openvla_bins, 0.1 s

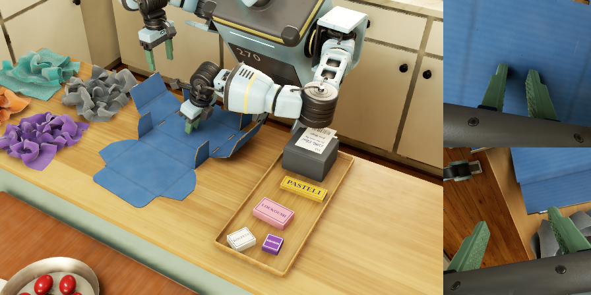R -192 -274 1637, 5 78 63, -61 52 -59, 72. L -89 -63 1566, -23 61 76, 61 -52 60, 24. Base. Camera 987, -1 -76 -65

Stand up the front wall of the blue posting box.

144 134 128 128 128 128 186 128 129 129 128 128 128 148 128 128 128
